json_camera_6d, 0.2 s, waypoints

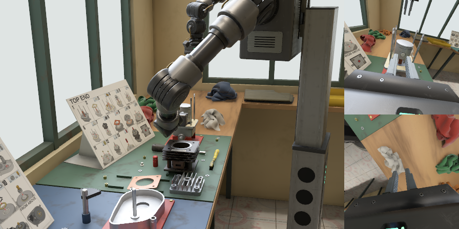R 122 -229 2014, 2 96 28, -90 -11 42, 20. L 27 0 1687, 23 -19 95, 97 8 -22, 21. Base. Camera 1435, -1 -96 -28
{"right": {"position": [0.122, -0.229, 2.014], "rotation": [-0.431, 0.261, -0.864, -0.902, -0.107, 0.418], "gripper": 0.020}, "left": {"position": [0.027, 0.000, 1.687], "rotation": [0.031, -0.979, -0.199, 0.972, 0.076, -0.224], "gripper": 0.021}, "base": [0.000, 0.000, 0.000]}

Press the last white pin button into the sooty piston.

{"right": {"position": [0.121, -0.229, 2.015], "rotation": [-0.431, 0.261, -0.864, -0.902, -0.106, 0.418], "gripper": 0.020}, "left": {"position": [-0.006, 0.025, 1.655], "rotation": [0.181, -0.977, 0.113, 0.956, 0.148, -0.252], "gripper": 0.021}, "base": [0.000, 0.000, 0.000]}
